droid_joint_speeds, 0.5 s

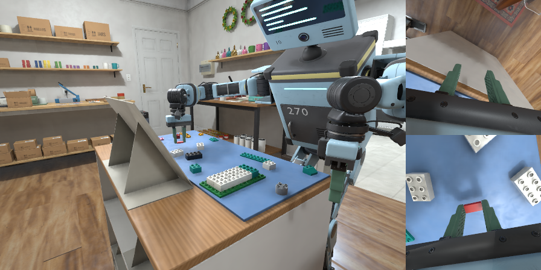R joints 110 63 -79 95 -95 90 -40, 529 -400 44, 0 1 -100, 95 -32 -1, 31. L joints 127 50 -97 100 -89 85 -27, 538 271 68, 1 0 -100, 97 23 1, 45. Torso joints 317. Base. Camera 1013 414 304, -59 -77 -24, -79 61 -2

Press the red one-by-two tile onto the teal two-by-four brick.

[0.03, -0.37, 0.03, 0.20, -0.03, 0.12, 0.41, 0.75, 0.00, 0.00, 0.00, 0.00, 0.00, 0.00, 0.00, 0.59, 0.000, 0.000, 0.000, 0.000]
